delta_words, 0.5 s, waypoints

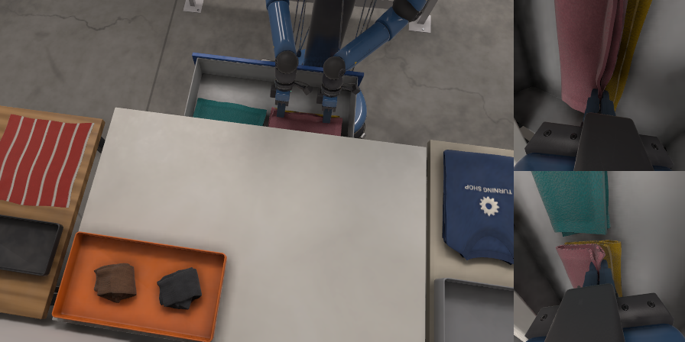R 74 1299 668, -5 93 -37, 13 37 92, 7. L 248 1298 642, 1 92 -38, 16 38 91, 7. Base. Camera 2039, -1 95 32, 100 1 0

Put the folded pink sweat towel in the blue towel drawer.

R right 1 down 1 away 4 tipaway 0 close 2 L right 1 down 1 away 4 tipaway 0 close 2 B500500500
